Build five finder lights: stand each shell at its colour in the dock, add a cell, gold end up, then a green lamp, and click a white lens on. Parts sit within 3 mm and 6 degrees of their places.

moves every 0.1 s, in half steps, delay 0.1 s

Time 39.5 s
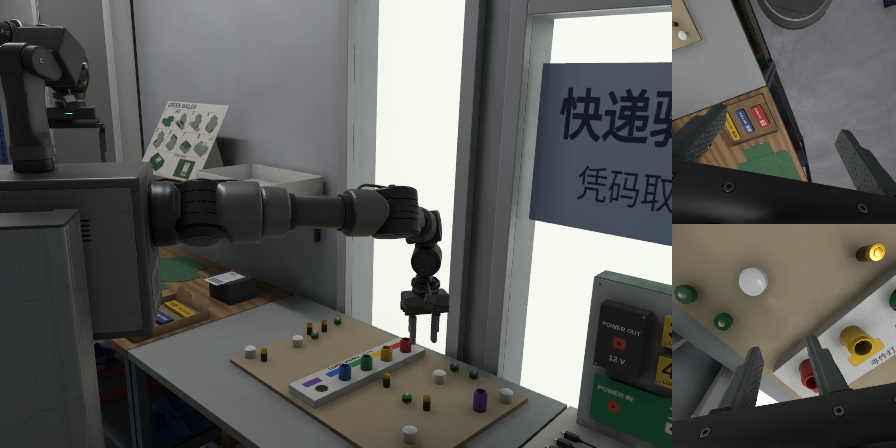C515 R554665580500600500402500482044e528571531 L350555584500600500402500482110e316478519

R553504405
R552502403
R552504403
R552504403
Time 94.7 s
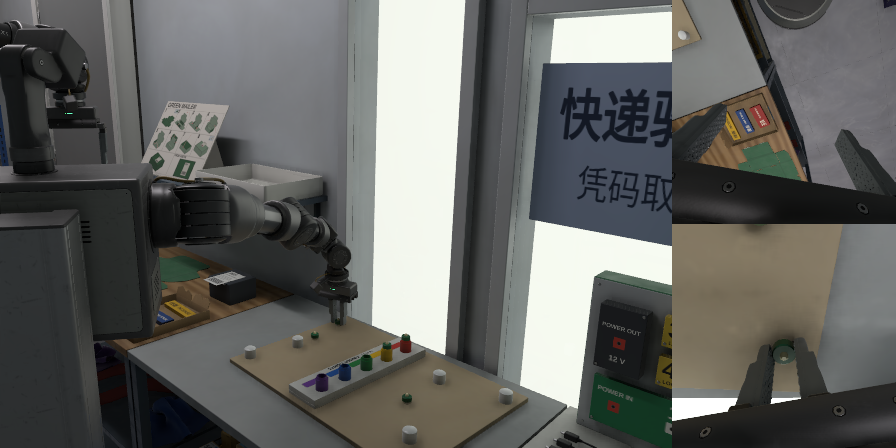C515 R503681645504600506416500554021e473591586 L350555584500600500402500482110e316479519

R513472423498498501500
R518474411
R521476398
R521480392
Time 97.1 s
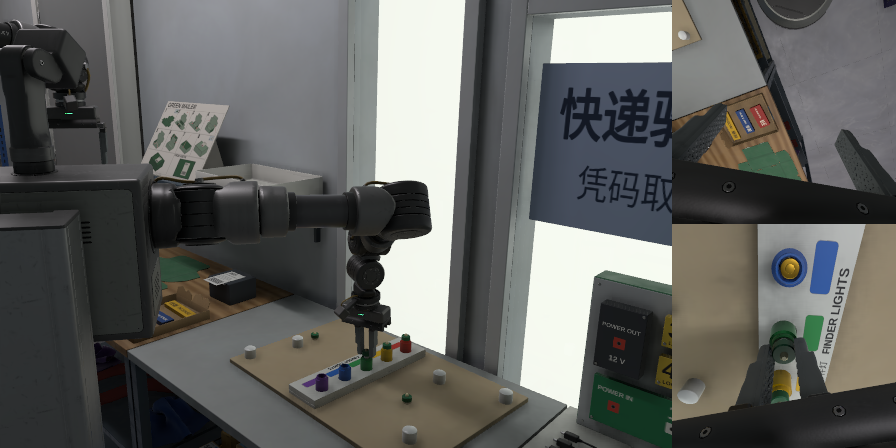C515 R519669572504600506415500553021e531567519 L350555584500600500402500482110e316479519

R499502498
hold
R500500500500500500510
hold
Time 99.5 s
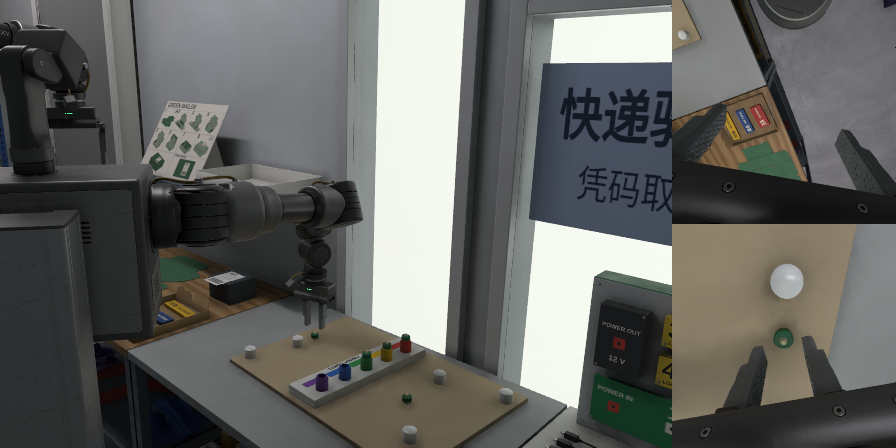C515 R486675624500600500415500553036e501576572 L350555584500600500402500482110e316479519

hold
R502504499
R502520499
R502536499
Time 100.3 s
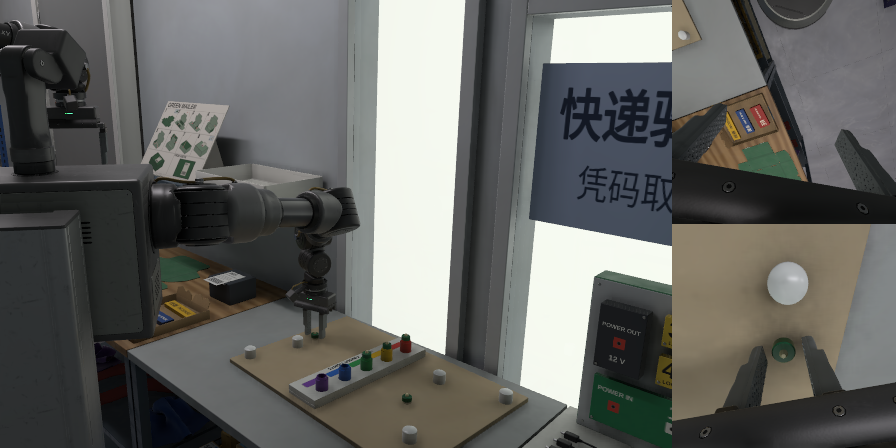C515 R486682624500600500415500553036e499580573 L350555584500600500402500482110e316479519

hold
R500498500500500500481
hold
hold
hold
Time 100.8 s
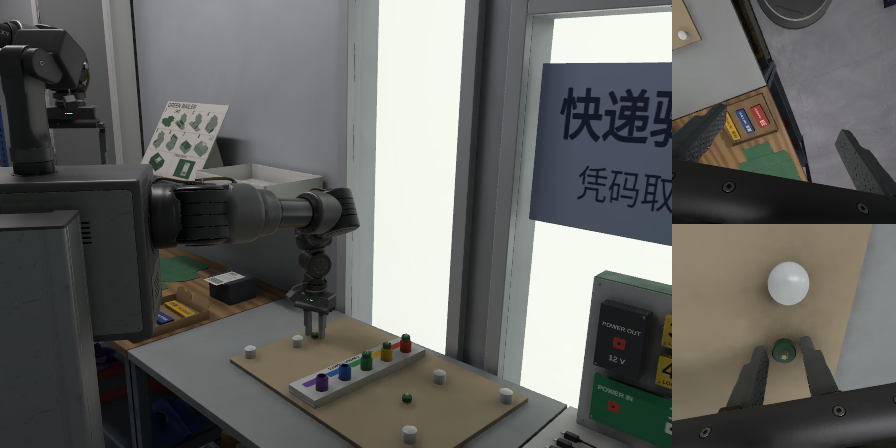C515 R486682624500600500415500553025e499581573 L350555584500600500402500482110e316479519

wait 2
R500498497500500500495
R504486483
R511472464
R519468433500496500500
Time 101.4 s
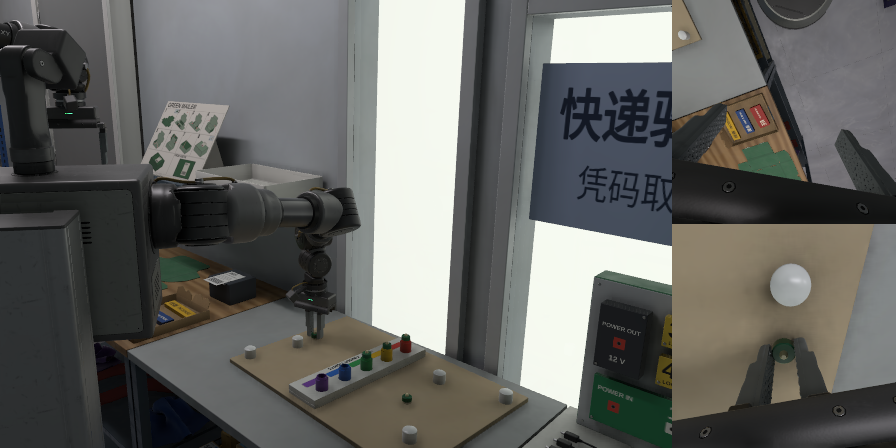C515 R486681622500600500415500553021e501580572 L350555584500600500402500482110e316479519

R527472409498492501500
R532474396498492501500e570472419
R533476393498492501500e565474413
R530478393500490500500e558478411
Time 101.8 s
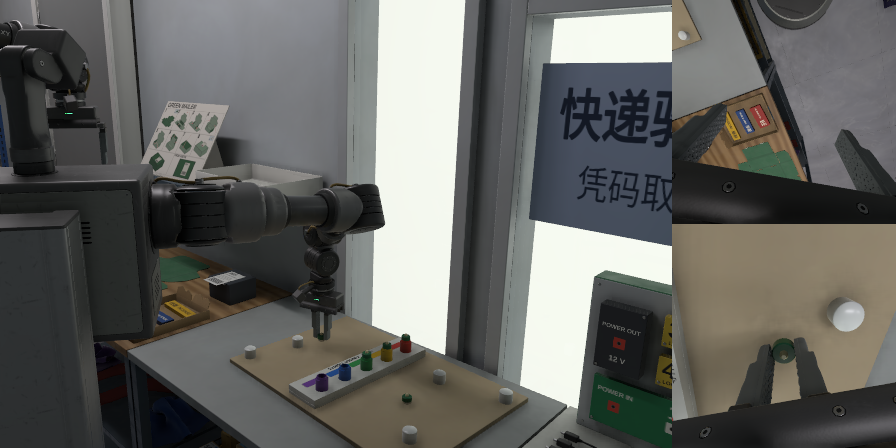C515 R492675605500600500413500549021e514575558 L350555584500600500402500482110e316479519

R530478393500490500500
R530476393498490501500
R533476393497490500500
R531478400500490500500
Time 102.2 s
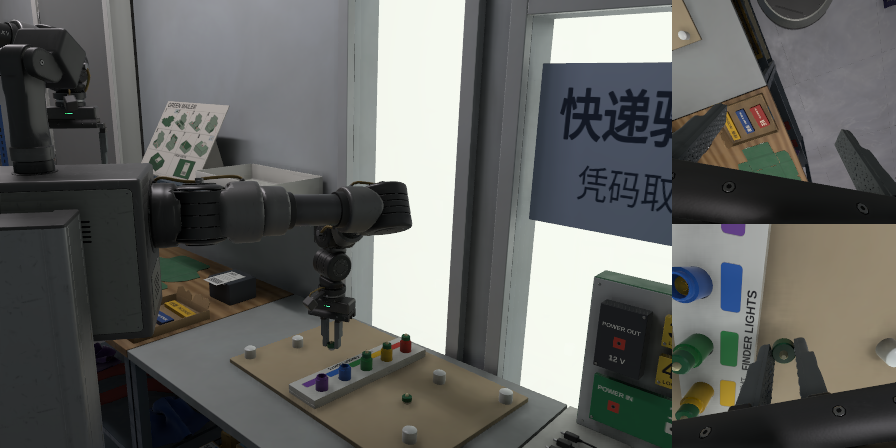C515 R498670582500600500410500543021e526570537 L350555584500600500402500482110e316479519

R524482414500492500500
R520486431498492501500
R515488450498490501500
R508494472
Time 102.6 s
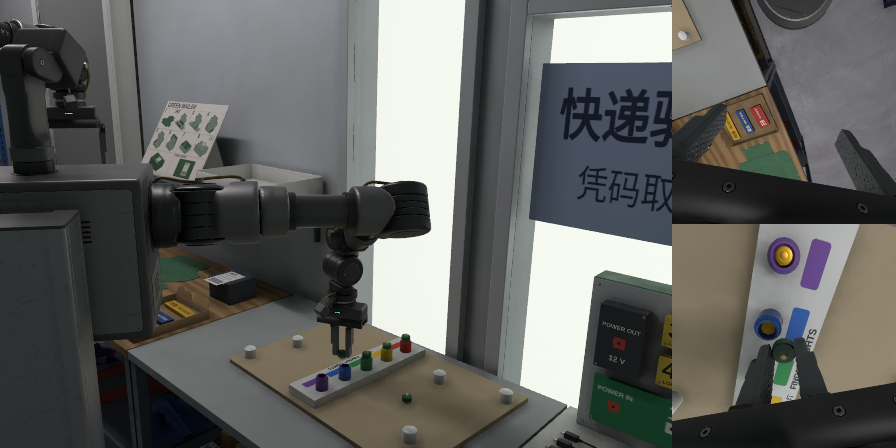C515 R504666564500600500407500537021e531566519 L350555584500600500402500482110e316479519

hold
hold
hold
hold
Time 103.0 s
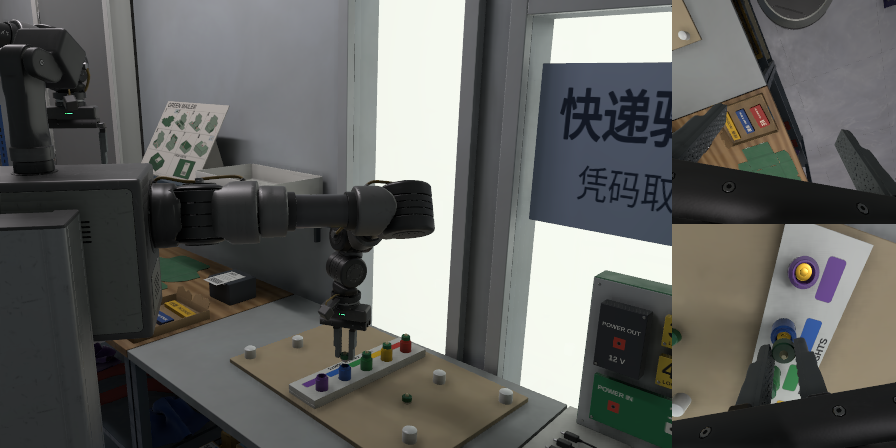C515 R505665560500600500406500534021e532565515 L350555584500600500402500482110e316479519

R500508500
R500518500
R502524499
R501524502
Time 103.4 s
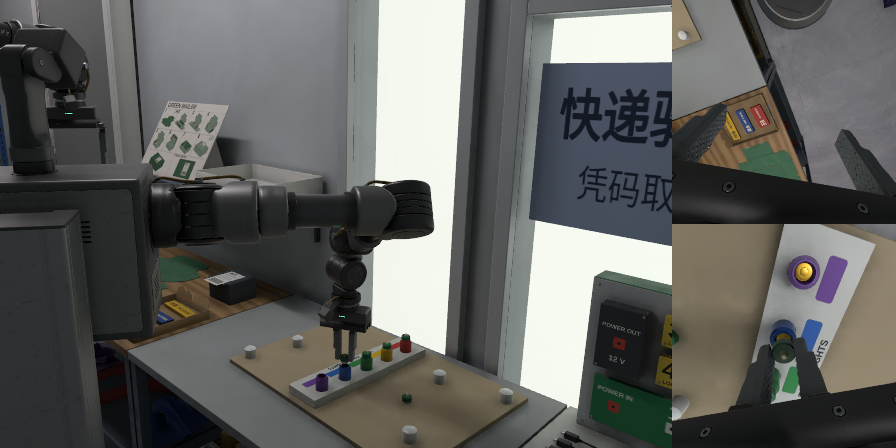C515 R505667560500600500406500534021e532566516 L350555584500600500402500482110e316479519

R500514500
R500504500
hold
hold
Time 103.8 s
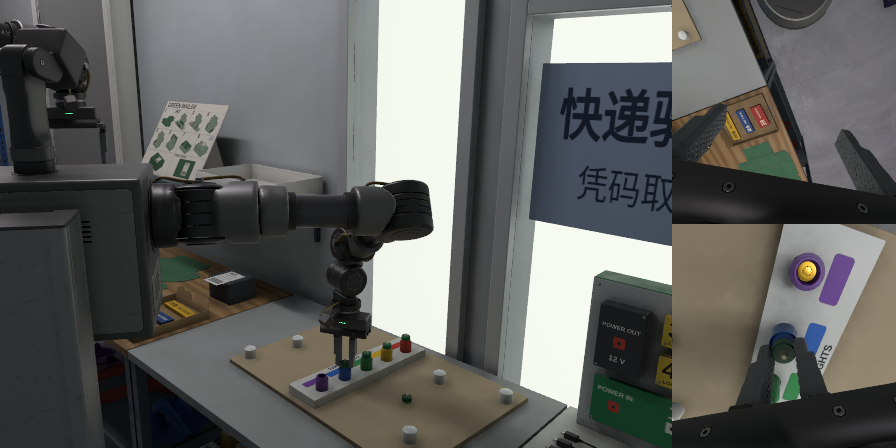C515 R505670560500600500406500534021e532566517 L350555584500600500402500482110e316479519

R500500500499500498510
hold
hold
hold
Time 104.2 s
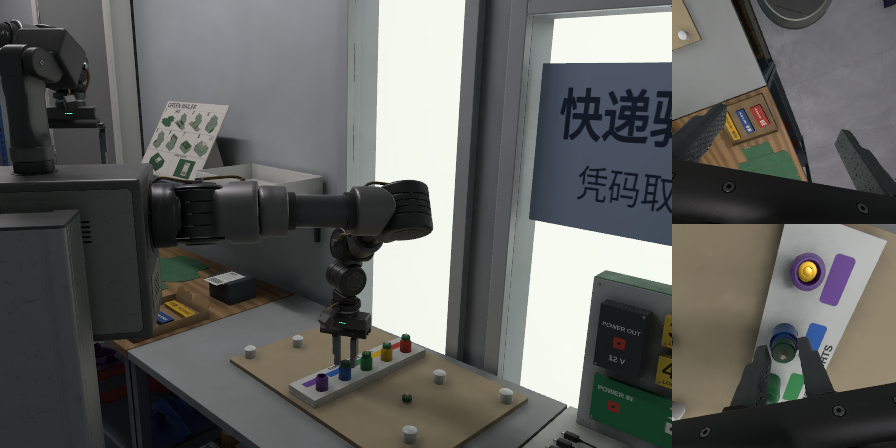C515 R505670560500600499406500534028e532566518 L350555584500600500402500482110e316479519

R499496498
R499476498
R503458497
R524464488e503494458
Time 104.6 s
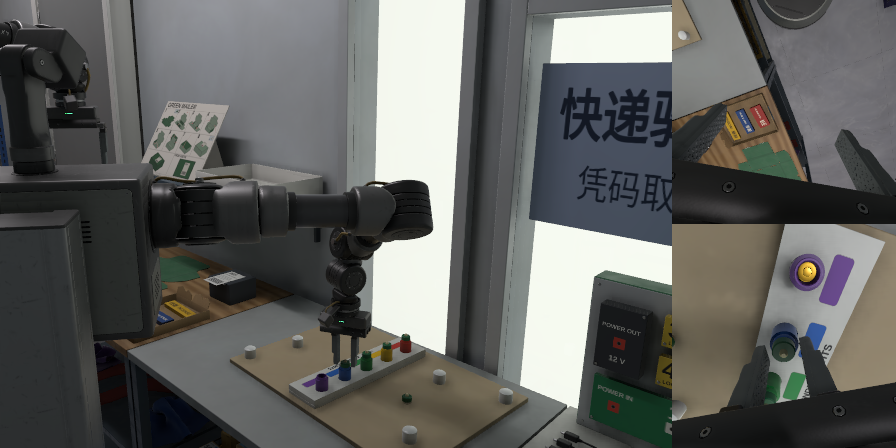C515 R505668560500600499406500534031e532566517 L350555584500600500402500482110e316479519

R548484473500500500505e506496445 Le502504499
R568504463e505492441
R580520458e503490445 Le500498500
R583528456e502492453
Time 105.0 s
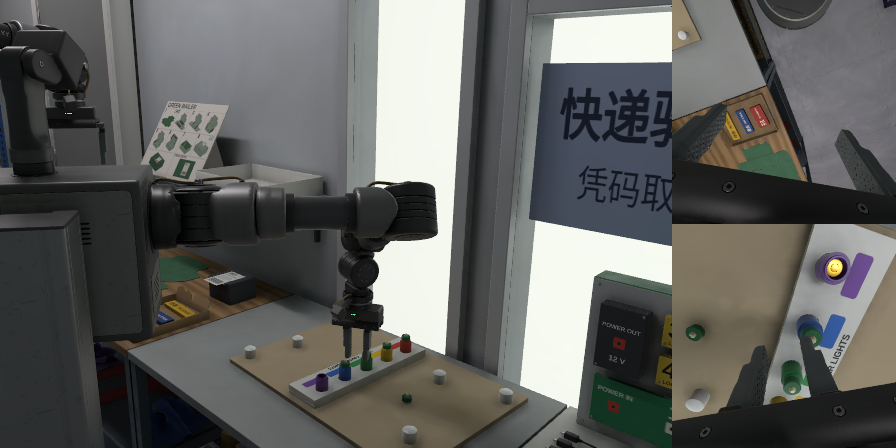C515 R514664555500600500406500534037e533565507 L350555584500600500402500482110e316479519

R581528457e502494459
R576526459
R568524463
R552524471
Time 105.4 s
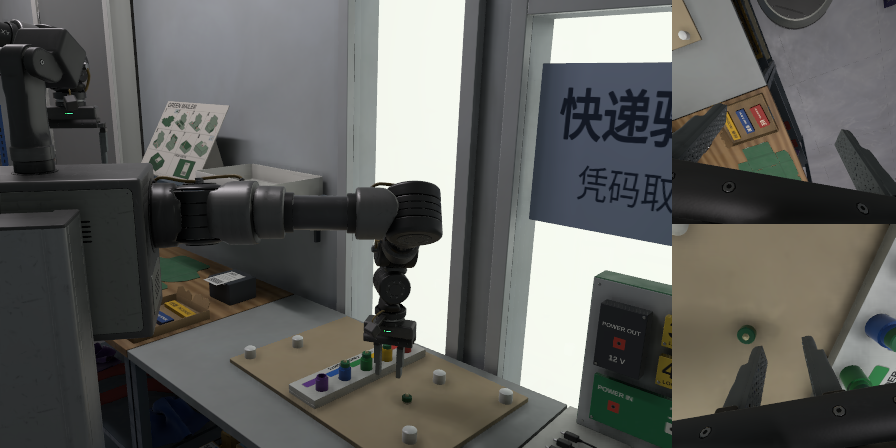C515 R532670546500600499406500534036e533563498 L350555584500600500402500482110e316479519

R536522480
R518512490
hold
hold
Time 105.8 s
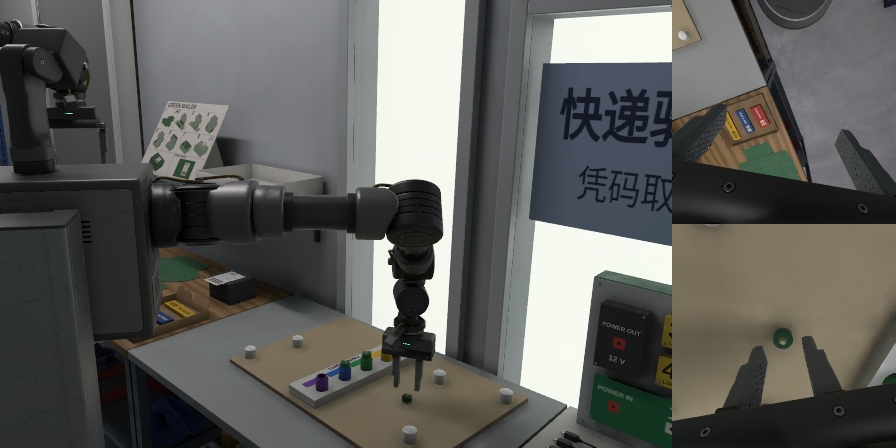C515 R540675542500600500406500534036e533563497 L350555584500600500402500482110e316479519

hold
R500500500
hold
R500512500
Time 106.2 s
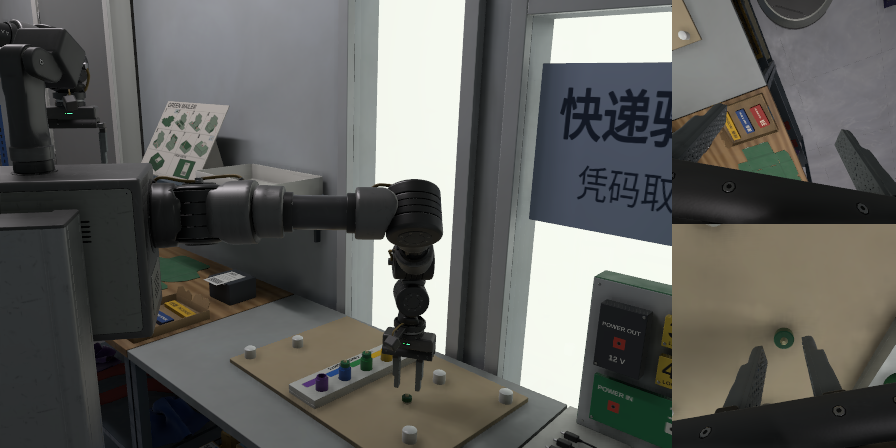C515 R540675542500600500406500534036e533563497 L350555584500600500402500482110e316479519

R500530500
R500536500
R500530500
R500518500
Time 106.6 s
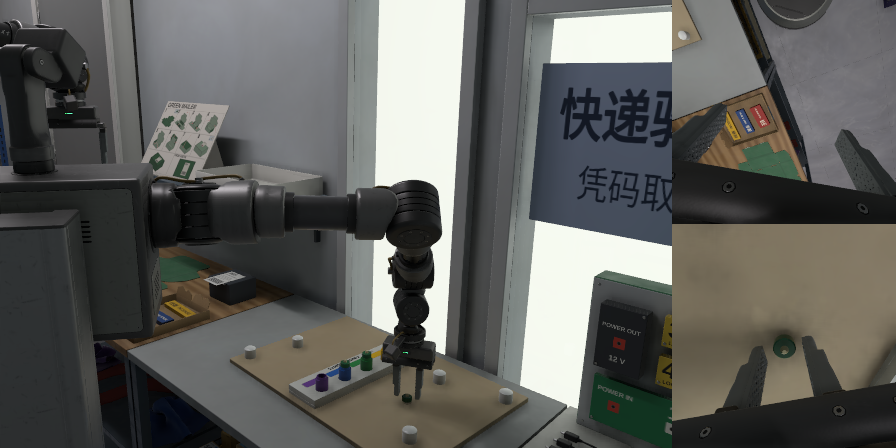C515 R540681542500600499406500534036e533564501 L350555584500600500402500482110e316479519

hold
R499500498
R499498498500500500481
hold
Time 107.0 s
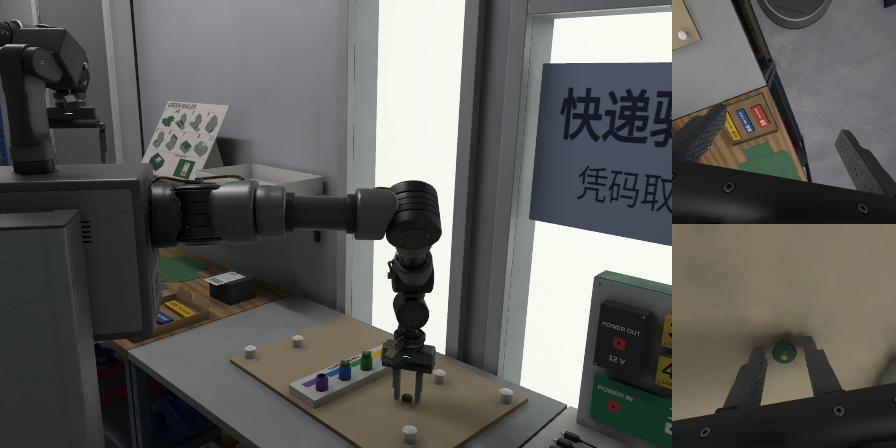C515 R540682542500600500406500534036e533565503 L350555584500600500402500482110e316479519

hold
hold
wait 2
R497498500500500500496
R487482503
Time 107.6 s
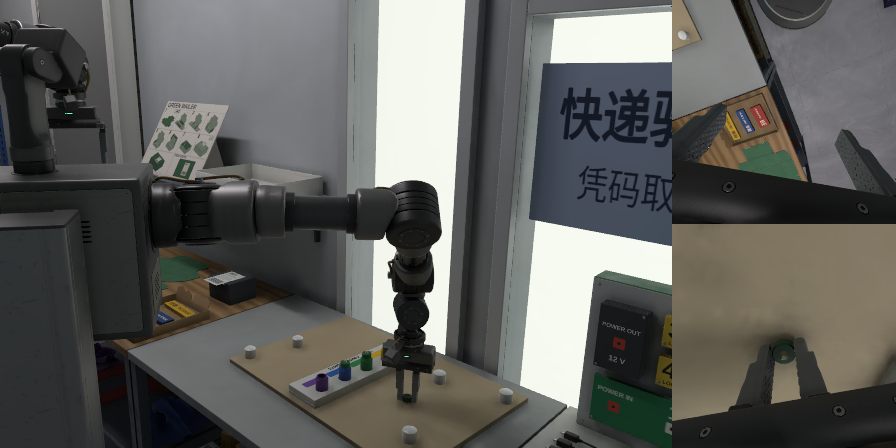C515 R540682542500600499406500534021e533565503 L350555584500600500402500482110e316479519

R471466503
R443460507500496500500e501494470
R417464510500490500500
R404468514500488500500
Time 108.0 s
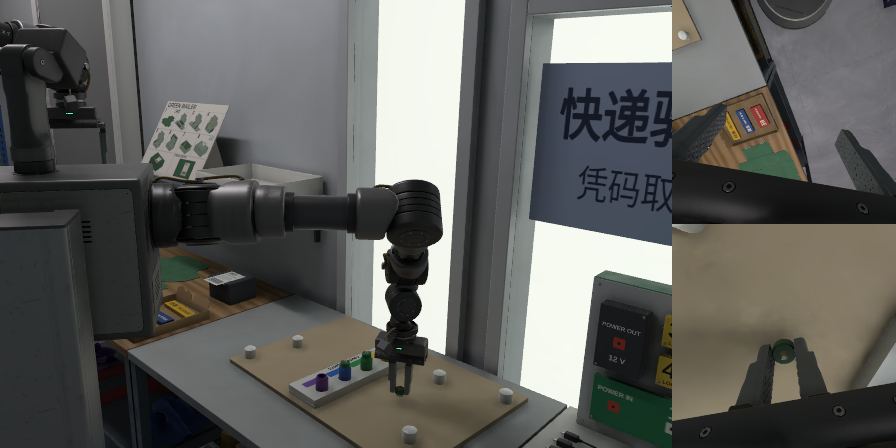C515 R534676543500600500406500533021e533564498 L350555584500600500402500482110e316479519

R398474513500488500500
R397476514500488503500
R400476515500490503500
R408478513500490500500
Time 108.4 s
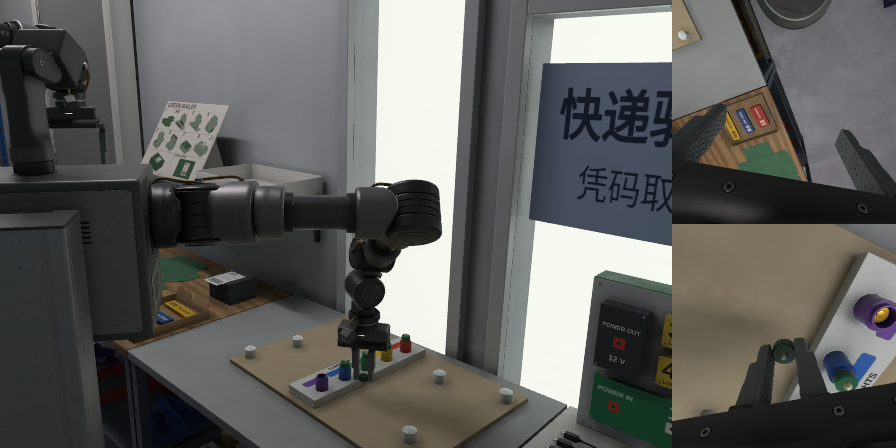C515 R515671545501600500403501526021e533564501 L350555584500600500402500482110e316479519

R417480510500488500500
R431484509498488501500
R450488506498490501500
R474494504500494500500
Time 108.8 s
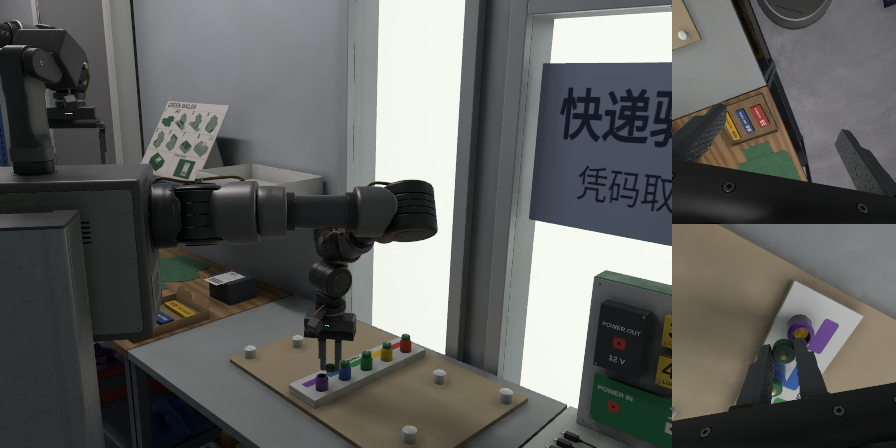C515 R495666548500600500401500517021e532565511 L350555584500600500402500482110e316479519

R493498501
hold
hold
R500508500
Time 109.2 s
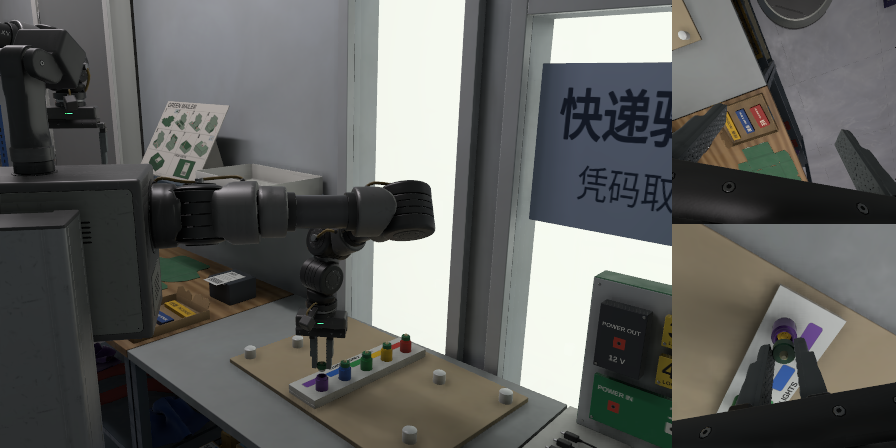C515 R492665548500600500401500514021e532566514 L350555584500600500402500482110e316479519

R500518500
R500524500
R500524500
R500514500
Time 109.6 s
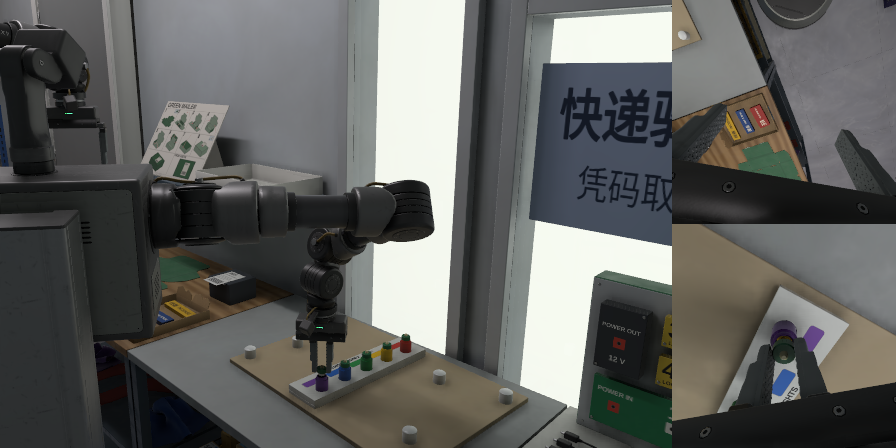C515 R492668548500600500401500514021e532566516 L350555584500600500402500482110e316479519

R499504498
hold
hold
R500500500500500500510
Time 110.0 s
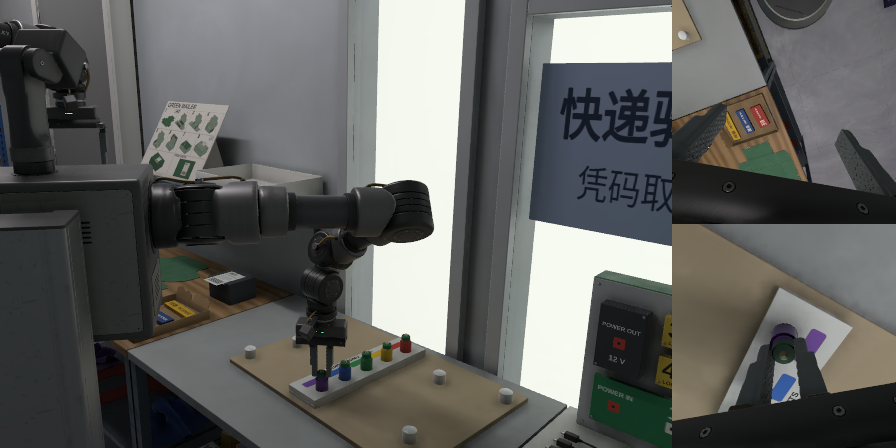C515 R492670548500600500401500514021e532567517 L350555584500600500402500482110e316479519

hold
R500500500
hold
R498496501
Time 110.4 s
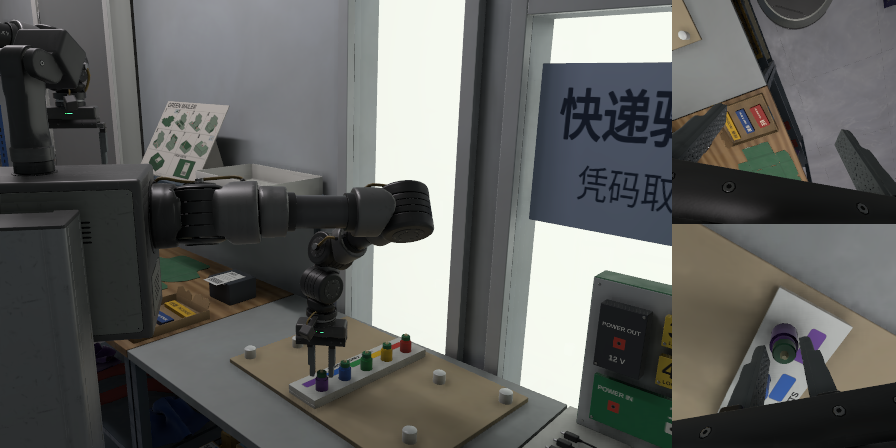C515 R492670548500600500401500514031e532567517 L350555584500600500402500482110e316479519

R498476501
R492458506500498500500
R468464530500492500500
R446484557500488500513
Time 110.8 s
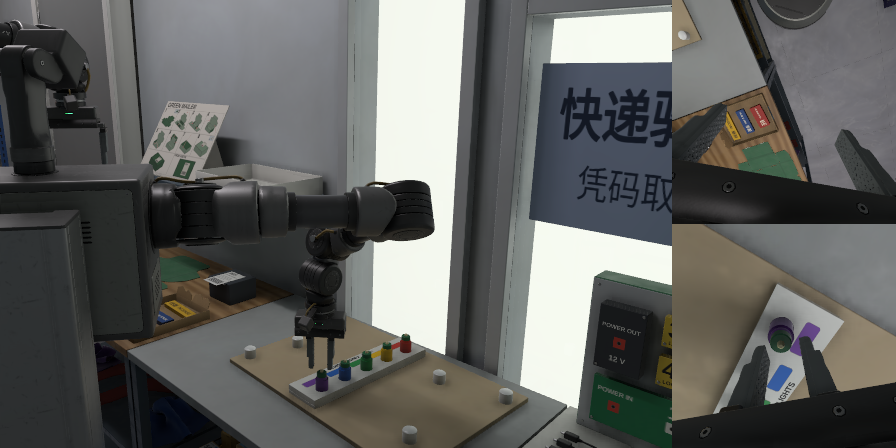C515 R491665550500600500401500513031e532566516 L350555584500600500402500482110e316479519

R432502574500484500500
R427514578499484498500e459522624
R427518575499484498500e449518622
R427518575500484500500e444512613
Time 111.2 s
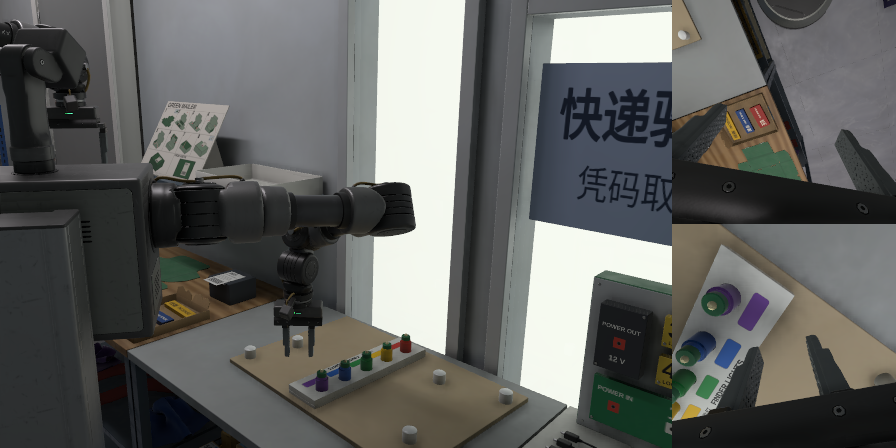C515 R476666565500600500400500501044e526570537 L350555584500600500402500482110e316479519

R429518571501484502500
R428518572501484502500
R428518572500484500500
R430518572500484500500
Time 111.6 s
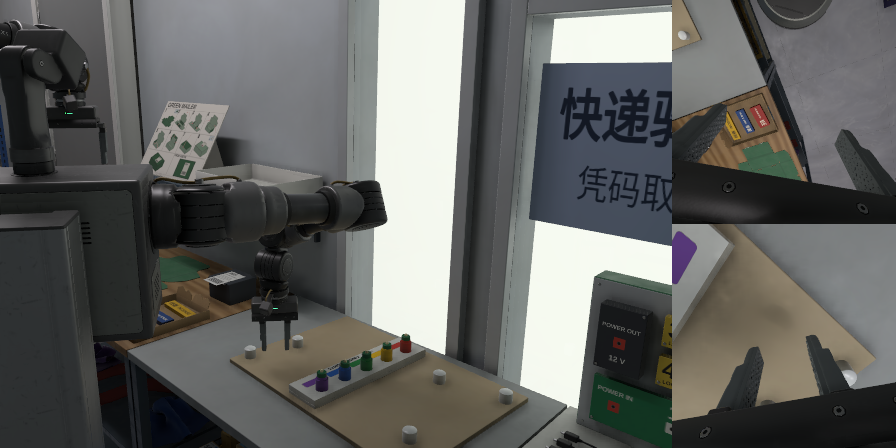C515 R461670580500600500401500490044e513574559 L350555584500600500402500482110e316479519

R434518567500484500500
R441516561500484500500
R454510547500484500500
R466506534503486500500
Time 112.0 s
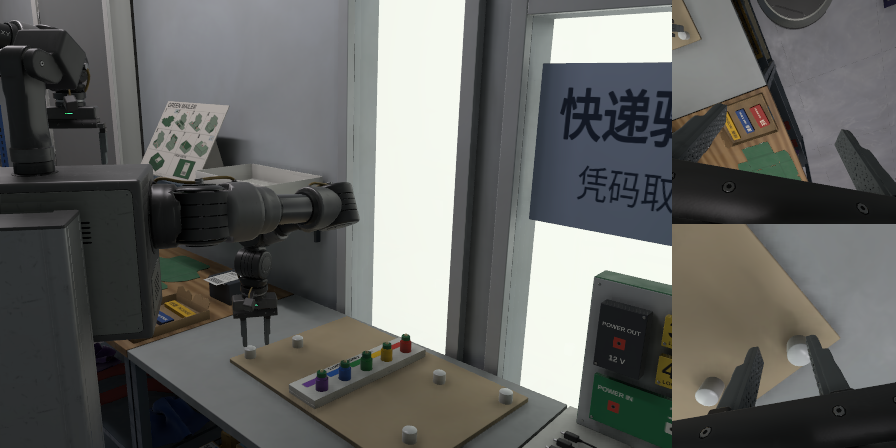C515 R447673594500600499402500478044e499577574 L350555584500600500402500482110e316479519

R482504518503492500500
hold
hold
hold
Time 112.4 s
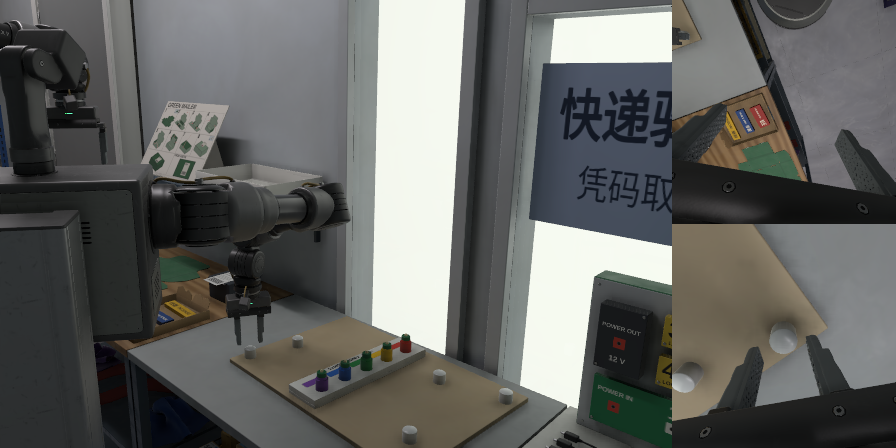C515 R444674598500600500404500473044e494578577 L350555584500600500402500482110e316479519

hold
R500514500
R500530500
R500536500
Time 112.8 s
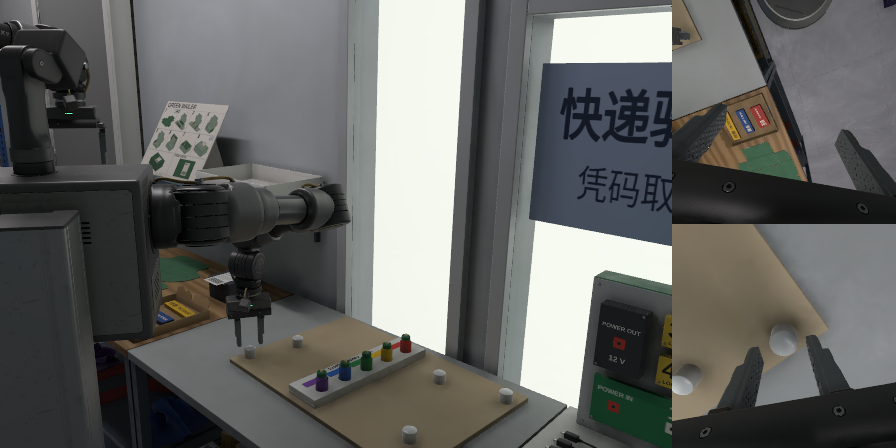C515 R444676598500600500404500473044e494579577 L350555584500600500402500482110e316479519

R500532500e490514503
R499524498e494508502
R500514500
R500508500
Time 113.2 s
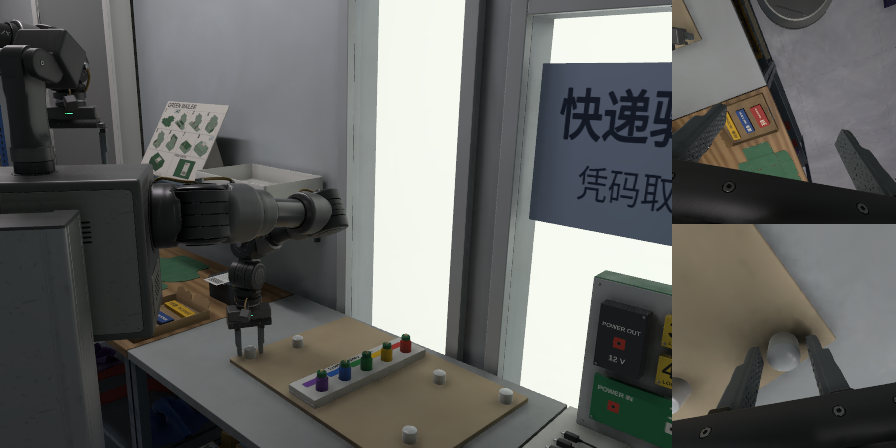C515 R444682598500600500404500473044e492582578 L350555584500600500402500482110e316479519

R500502500
hold
R500498500500498500474
hold
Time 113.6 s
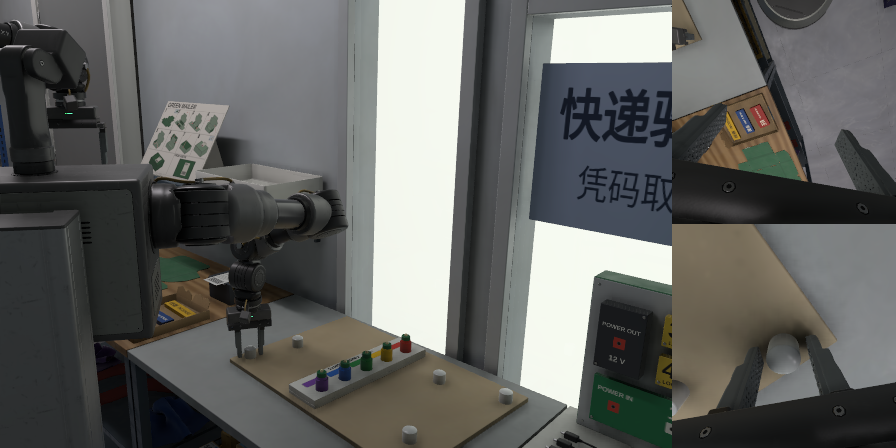C515 R444683598500600500404500473044e492583578 L350555584500600500402500482110e316479519

R500500500500500500500
hold
R502498499
R509486489
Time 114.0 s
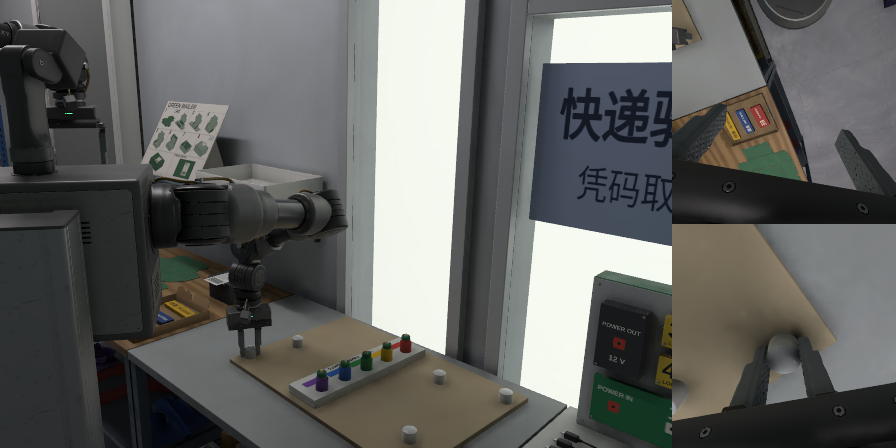C515 R444683598500600500404500472029e492583578 L350555584500600500402500482110e316479519

R522472476
R540468458
R557468441
R567472430
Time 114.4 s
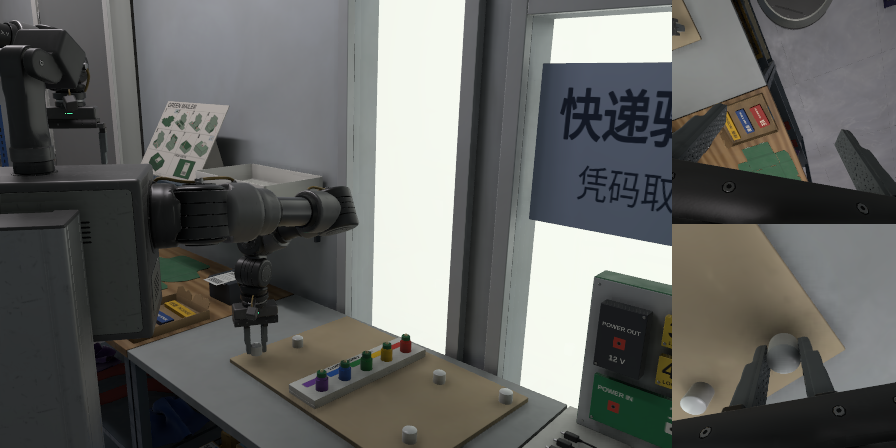C515 R450678591500600500404500472029e498580573 L350555584500600500402500482110e316479519

R568472429
R568474429
R567474430
R567472430
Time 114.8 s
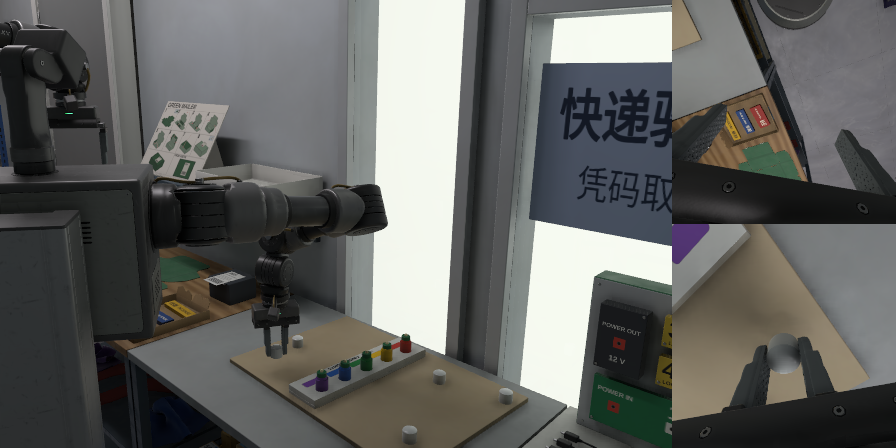C515 R465672576500600501404500472029e514576558 L350555584500600500402500482110e316479519

R565472429
R565474429
R568474429
R565476434
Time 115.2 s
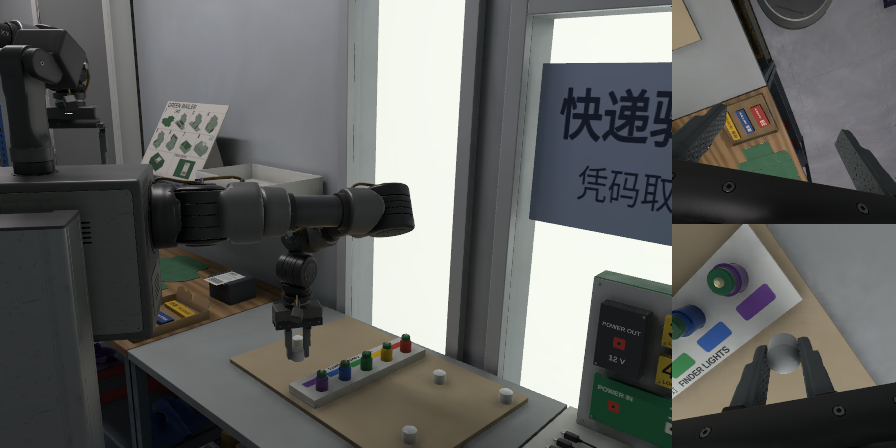C515 R479666561500600501404500472029e526571538 L350555584500600500402500482110e316479519

R556482442
R542492454
R531498466
R517502483
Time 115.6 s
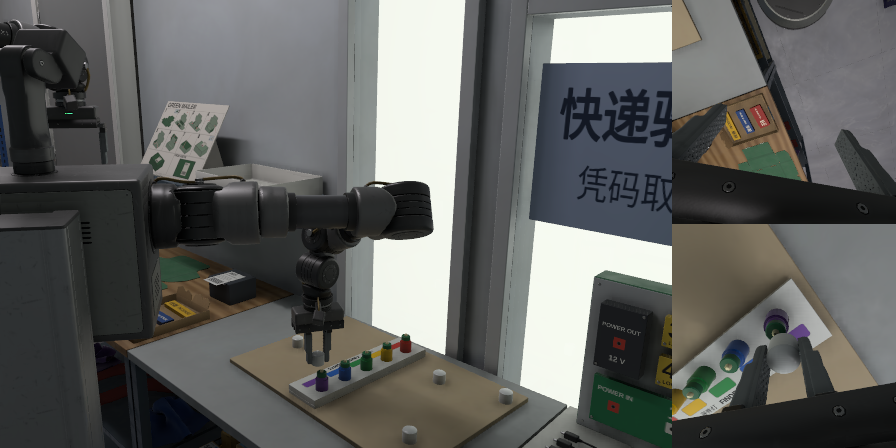C515 R490663550500600500404500473029e532566517 L350555584500600500402500482110e316479519

hold
R501500502
R500498500500502500500
hold
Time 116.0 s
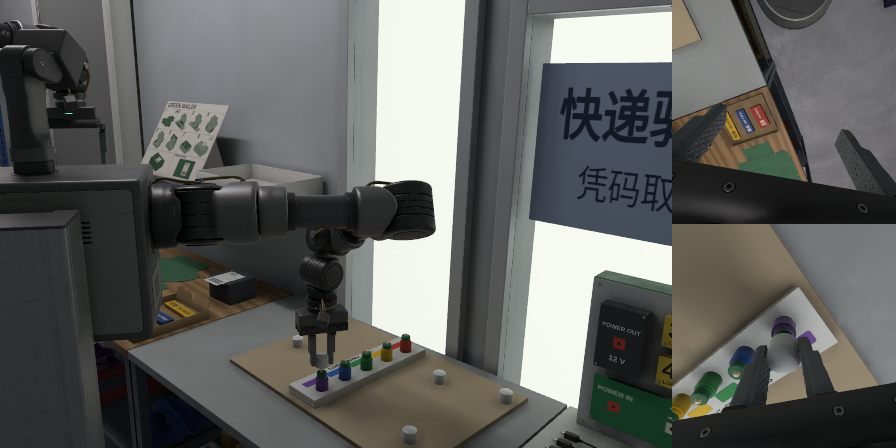C515 R492663548500600500404500473029e532565513 L350555584500600500402500482110e316479519

hold
R498506501
R500512503
R501518502
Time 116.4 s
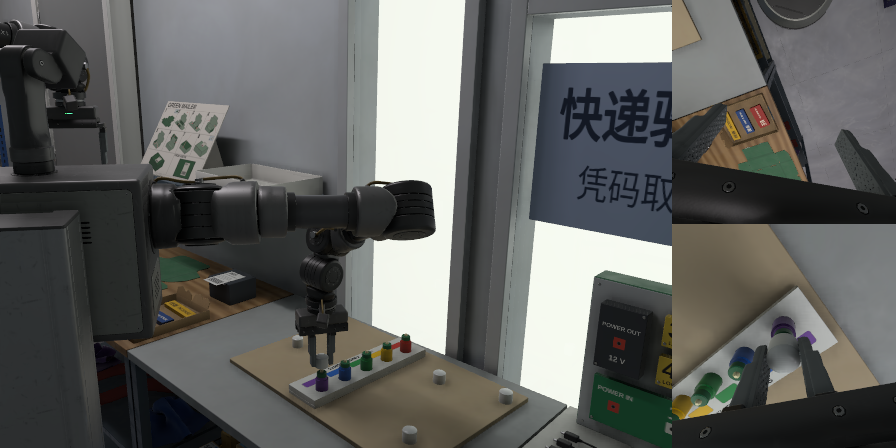C515 R492664548500600500404500473029e532566513 L350555584500600500402500482110e316479519

R502522499
R499520498
R499518498
R500516500
